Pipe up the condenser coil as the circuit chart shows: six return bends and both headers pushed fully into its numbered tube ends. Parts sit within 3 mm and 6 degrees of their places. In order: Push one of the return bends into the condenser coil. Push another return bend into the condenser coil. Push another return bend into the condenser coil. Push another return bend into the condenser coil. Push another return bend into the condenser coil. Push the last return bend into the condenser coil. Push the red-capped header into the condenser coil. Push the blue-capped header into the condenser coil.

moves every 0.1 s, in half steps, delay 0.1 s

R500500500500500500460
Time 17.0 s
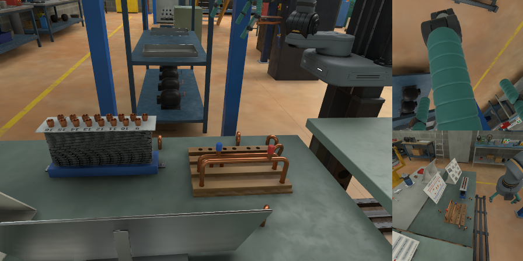C530 R534532483460589520456500410128e602463513

R505508493500500500460
R515520484500500500460
R525536470498500500460
R535552457496502499460
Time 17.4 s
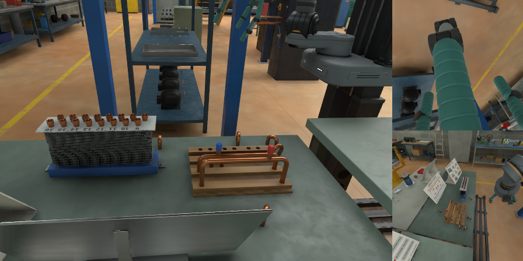C530 R536535480460589520456500410108e602463512

R542564450492504499460
R545570444488504498460
R548572443486504498460
R548572443486504498460
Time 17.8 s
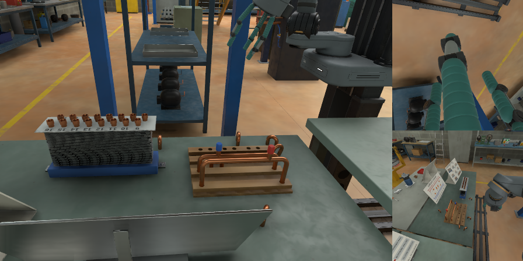C530 R544548471461590516453496412076e603464507

R548572443486504498500
R548570443484504498500
R548570443484504498500
R548572443486504498500
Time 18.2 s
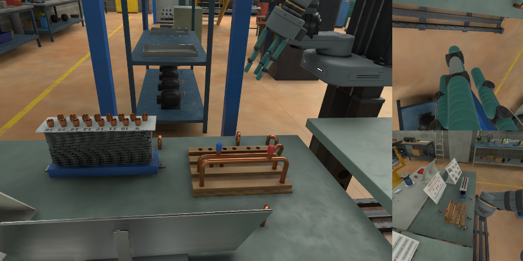C530 R556566457462592508450486415037e603466499

R548572443486504498500
R548572441484504498500
R545572444484504498500
R543574446486504498500
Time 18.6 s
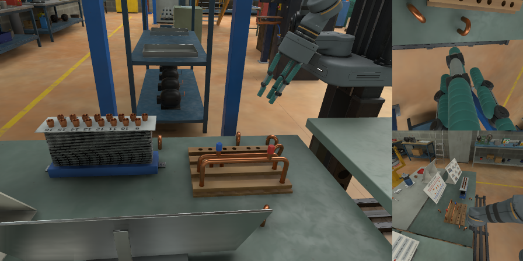C530 R567582444463593500446478418036e603470486

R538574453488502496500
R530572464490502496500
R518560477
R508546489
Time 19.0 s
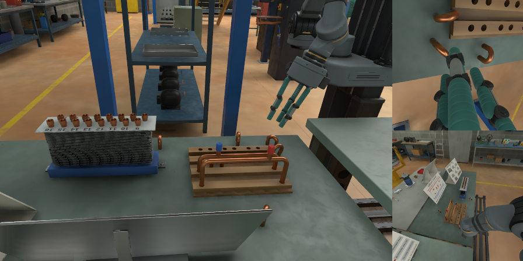C530 R575598435464593495444474422036e605478472

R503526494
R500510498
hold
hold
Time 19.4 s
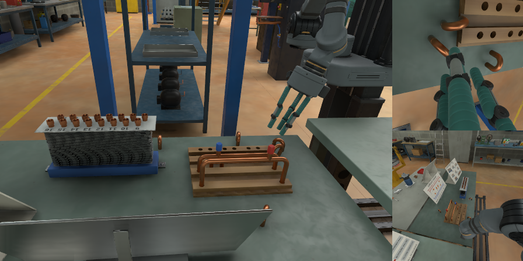C530 R575603434465593494444474422036e605483468

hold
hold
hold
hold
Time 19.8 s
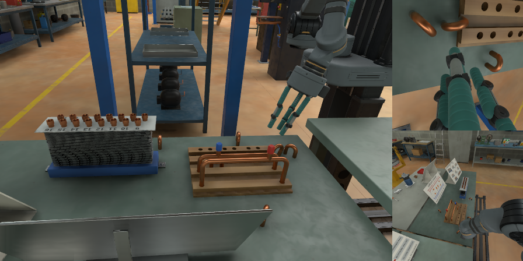C530 R575603434465593494444474422036e605483468

R509494491498498502500
R519488483497498506500
R528482474494496513500
R533480469489492519500
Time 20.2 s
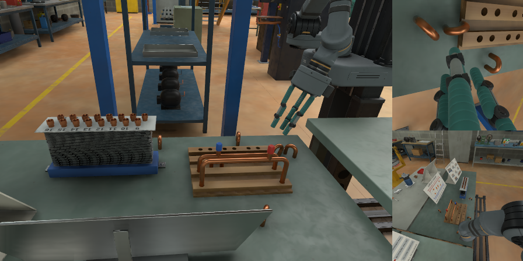C530 R578601432462592492446470421036e607483469

R536478465487490520500
R536476465486490522500
R534484467489492520500
R531496470491492517500
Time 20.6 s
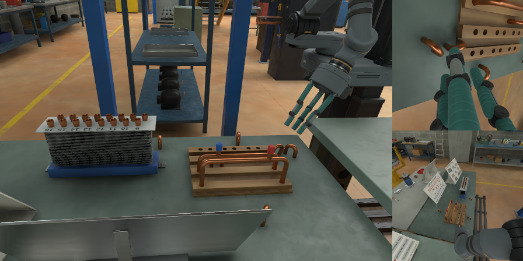C530 R586596424449584480457455422036e617484470

R522510479492494511500
R509520491495496505500
R502516498
hold
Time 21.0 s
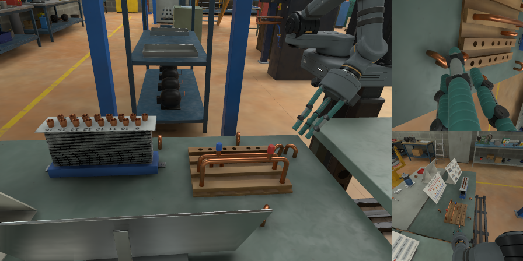C530 R590598421444579474463449422036e624489468

R500500500500500500500
hold
R500504500
R497524504500502500500
R495544505500506500500
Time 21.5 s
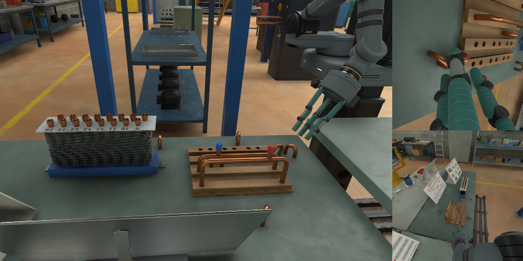C530 R590600421444579474463448423036e624489467

R491552503
R488548498
R486536496
R486522496
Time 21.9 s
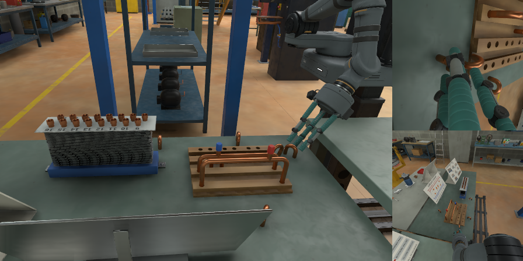C530 R588610421443579476461449423036e624498463

R490512496500500500500
hold
hold
R502498500500500500477
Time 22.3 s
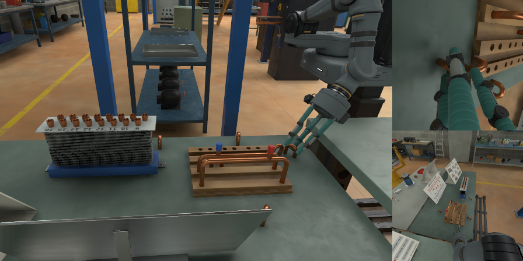C530 R586613420443579476461449423036e623501461

hold
hold
hold
hold
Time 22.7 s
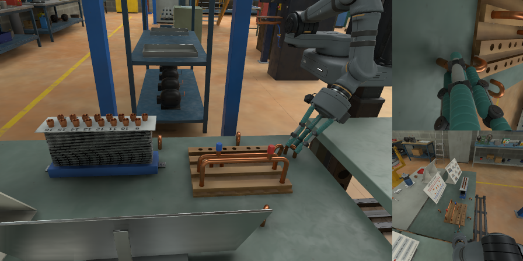C530 R586613420443579476461449423023e623501461

hold
hold
hold
R500482500
R500458500
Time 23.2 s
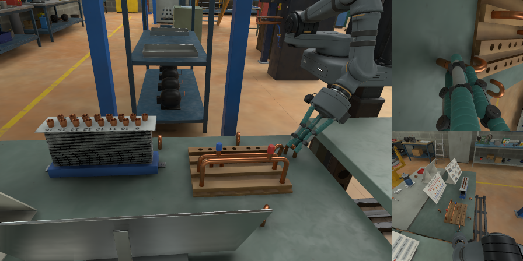C530 R586612420443579476461449423017e623501461

R502434502
R504416501500504500500
R504404501
R506400503502506502500
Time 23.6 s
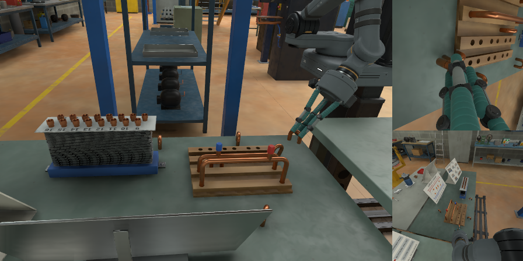C530 R587596421443579476460448424017e622490467

R507396505502508502500
R508398503
R508406503502506502500
R506418501
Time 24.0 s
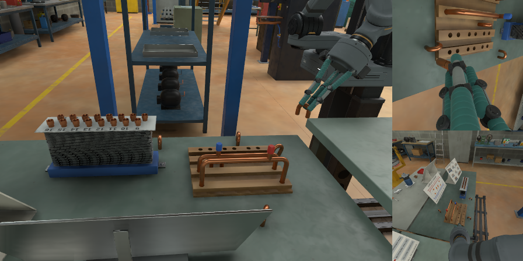C530 R588576421443579478458449425017e621475477

R504438501500504502500
R504458501
R502480500
R500494500
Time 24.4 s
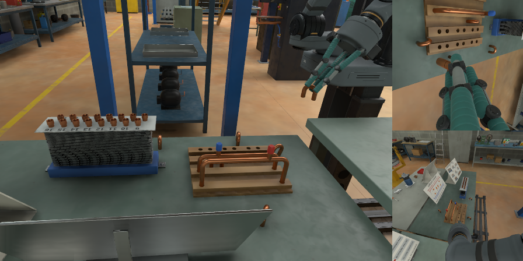C530 R590562422442578479457448426017e620470483

hold
hold
B501500501
B503500502
B507500504
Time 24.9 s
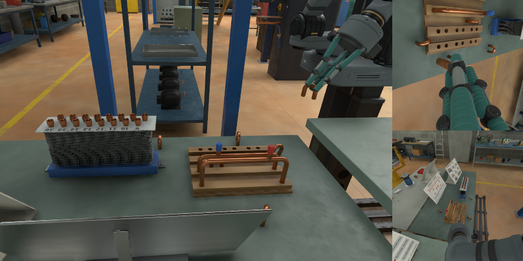C530 R590561422441578480457448426017e620469483

B512500507
B516500510
B519500512
B523499515
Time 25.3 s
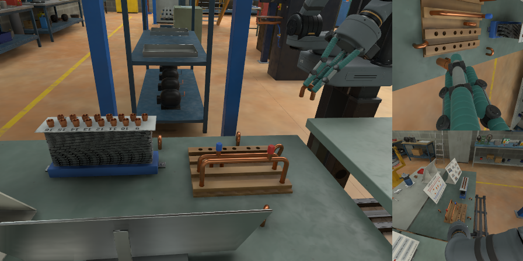C530 R587561420442578478458448425017e616469482

B527499517
R498500500 B530499519
B534498521
B538497523
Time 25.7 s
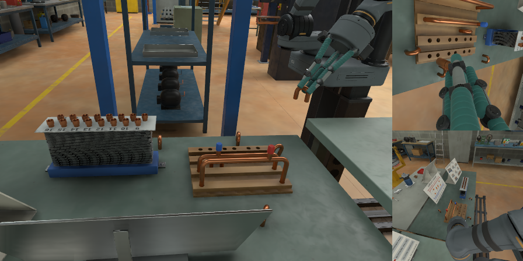C530 R581561415443578475462448423017e607469479

B542496525
B545496527
B548494529
B551492531
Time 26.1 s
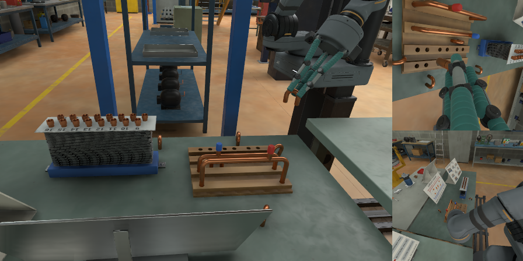C530 R571561409445578471468448421017e592469474

B554491532
B557488534
B559486535
B562485536
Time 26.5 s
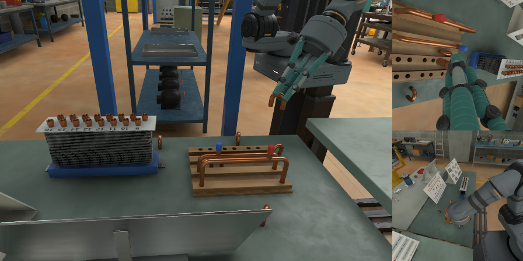C530 R559561402448578466476448418017e573469469

B564483537
B565479539
B565477540
B566475540
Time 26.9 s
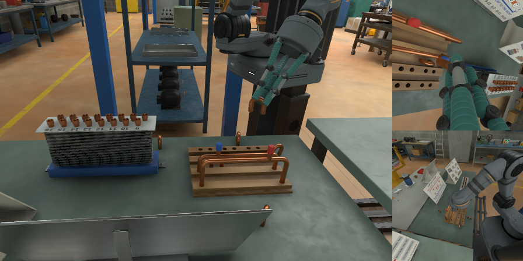C530 R544562394452578460486448416017e551469463

B567472540
B567470540
B566467541
B566465542
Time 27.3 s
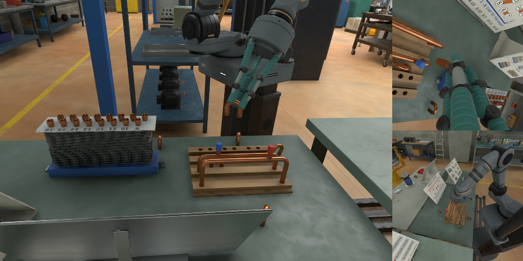C530 R527561389457578455496448415017e526469457

B565464541
B562461541
B560459541
B559459540
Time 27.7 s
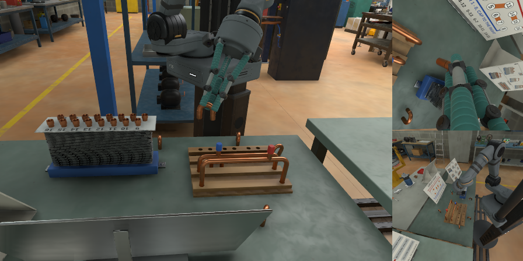C530 R513562385463578450506448415017e501469453

B556458539
B553457538
B550457538
B547457537
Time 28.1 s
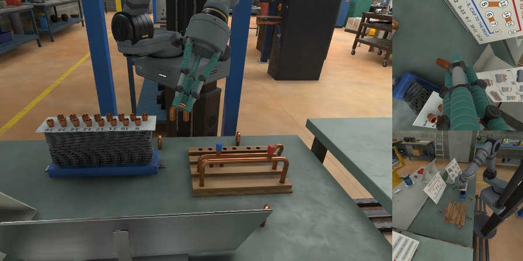C530 R495562383470578445517448416017e477469449

B544458535
B541458534
B538459533
B535461531
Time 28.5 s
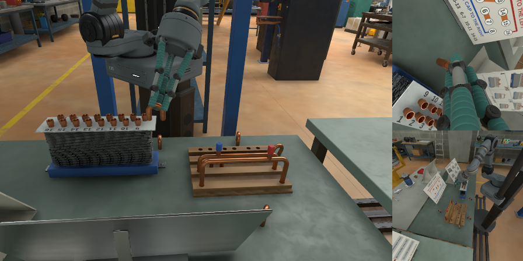C530 R482562383476578442527448419017e457469447

B531462529
B528464527
B526467526
B523469524
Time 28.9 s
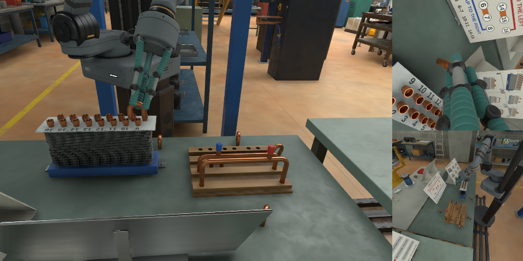C530 R471561385482578440534448422017e440469445

B520471521
B517474519
B515477517
B513481515
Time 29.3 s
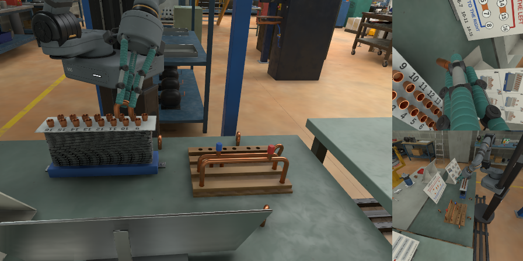C530 R464561386486578439539448424017e429469445

B510483512
B508486510
B506490508
B504493505
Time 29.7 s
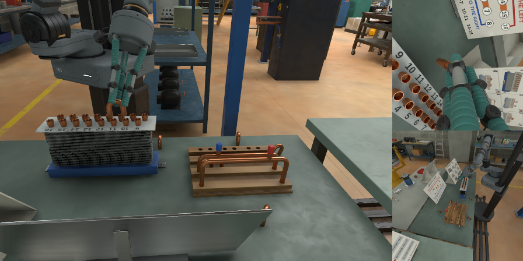C530 R460561387488578439542448426017e422469444

B502497503
hold
hold
hold
